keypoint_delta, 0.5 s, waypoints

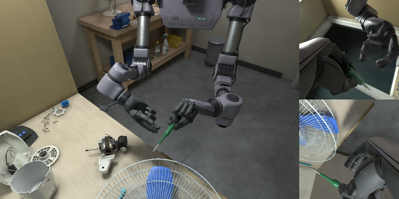R -8 521 470, 72 -6 -69, 30 93 22, 36, tips 15 21 124, 23 73 125, 5 72 125, -11 40 66, -27 37 59. L 64 495 452, -70 38 -60, 64 72 -28, 2, tips 15 -33 124, 21 -58 126, 5 -42 119, -12 -43 56, -28 -41 50. Base. Camera 797, -3 65 76, 100 4 0

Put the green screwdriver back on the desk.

R500500501501504502498496500t500500500i500500501m500500500r500500500l500500500 L500500501497498502502504499t504482494i498519492m500500500r500500500l500500500 B478458409
